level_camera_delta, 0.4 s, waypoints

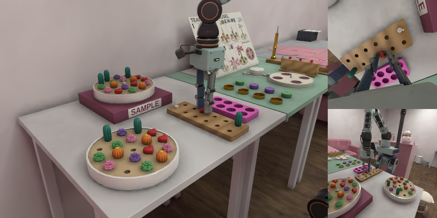R 123 331 760, 0 100 -1, -45 1 89, 30. Camera 377, -1 41 91, 100 2 0

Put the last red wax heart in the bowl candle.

R500503500500499500489
